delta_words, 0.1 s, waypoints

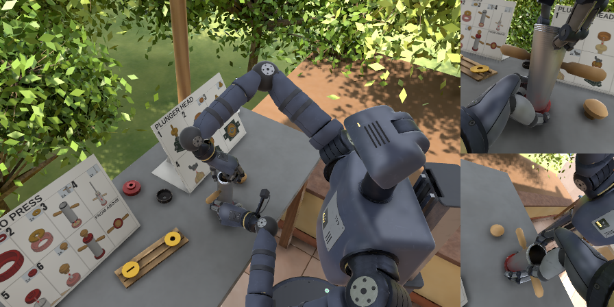R 14 878 773, 0 100 0, 100 0 6, 47, tips 16 15 124, 24 77 125, 5 77 125, -10 43 56, -22 42 51. L 20 1019 774, -13 64 76, 98 21 0, 65, tips 19 -14 125, 21 -98 125, 1 -90 130, -10 -40 67, -22 -39 59. Base. Camera 1858, 2 70 71, 100 -3 0

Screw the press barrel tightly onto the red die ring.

R near 1 tipaway 0 close 14t502540487i498479495m500479493r500500500l500500500 L left 1 down 1 tipaway 0 close 15t499486498i500500500m500515499r500500500l500500500 B501500500
